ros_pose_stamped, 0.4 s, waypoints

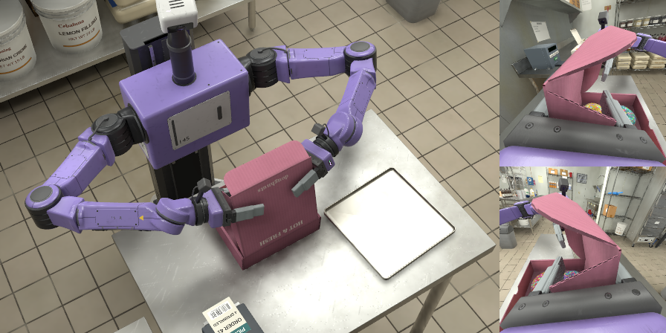R 500 -45 1105, 20 96 -19, 95 -14 29, 70. L 501 54 1104, 20 -96 -19, -95 -14 -29, 69. Base. Camera 1240 -462 2440, -51 28 -81, 51 86 -2
right_pose: {position: {x: 0.4997, y: -0.0445, z: 1.1046}, orientation: {x: -0.518, y: -0.571, z: -0.548, w: 0.324}}
right_gripper: {position: 0.0695}
left_pose: {position: {x: 0.5013, y: 0.0543, z: 1.1045}, orientation: {x: 0.520, y: -0.570, z: 0.548, w: 0.322}}
left_gripper: {position: 0.0690}
base: {forward: 0.0000, left: 0.0000, turn_left: 0.000}

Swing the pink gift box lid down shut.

right_pose: {position: {x: 0.4463, y: -0.0503, z: 1.0601}, orientation: {x: -0.379, y: -0.642, z: -0.638, w: 0.193}}
right_gripper: {position: 0.0694}
left_pose: {position: {x: 0.4472, y: 0.0603, z: 1.0599}, orientation: {x: 0.382, y: -0.640, z: 0.639, w: 0.191}}
left_gripper: {position: 0.0688}
